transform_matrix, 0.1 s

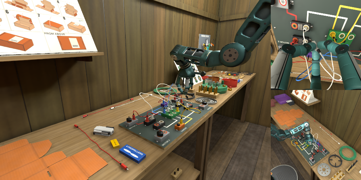R 485 -116 141, 7 -5 -100, 36 93 -2, 5, tips 0 -8 149, 11 6 151, -11 6 151. Base. Camera 83 690 396, 69 -68 -27, -71 -71 -3
matrix: -0.929 0.364 0.067 0.485 0.361 0.931 -0.052 -0.116 -0.081 -0.024 -0.996 0.141; gripper: 0.005; thumb: 0.000 -0.008 0.149; index: 0.011 0.006 0.151; middle: -0.011 0.006 0.151
base: 0.000 0.000 0.000

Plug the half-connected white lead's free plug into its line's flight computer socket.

matrix: -0.890 0.443 0.112 0.476 0.449 0.893 0.035 -0.111 -0.085 0.081 -0.993 0.138; gripper: 0.034; thumb: 0.000 0.016 0.131; index: -0.026 -0.015 0.116; middle: 0.025 -0.015 0.117
